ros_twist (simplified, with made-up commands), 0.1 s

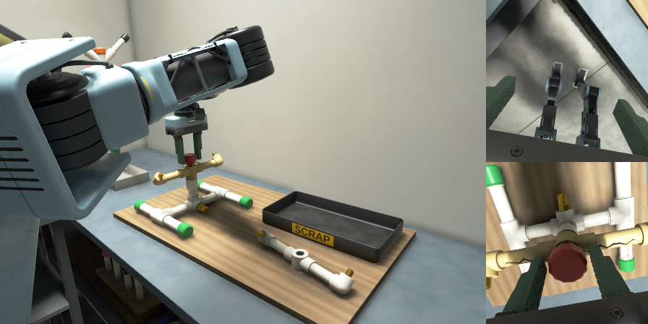R 555 -229 977, 0 0 -100, -84 55 0, 49. L 352 98 1053, 0 0 -100, 0 -100 0, 110. Base. Camera -303 -540 1235, 94 17 -30, 17 -98 -4

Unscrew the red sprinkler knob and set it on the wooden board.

right_twist: {linear: {x: 0.004, y: 0.002, z: -0.002}, angular: {x: -0.08, y: 0.03, z: -2.12}}
right_gripper: {position: 0.049}
left_twist: {linear: {x: 0.000, y: 0.000, z: 0.000}, angular: {x: 0.00, y: 0.00, z: 0.00}}
left_gripper: {position: 0.110}
cmd_vel: {linear: {x: 0.000, y: 0.000}, angular: {z: 0.00}}
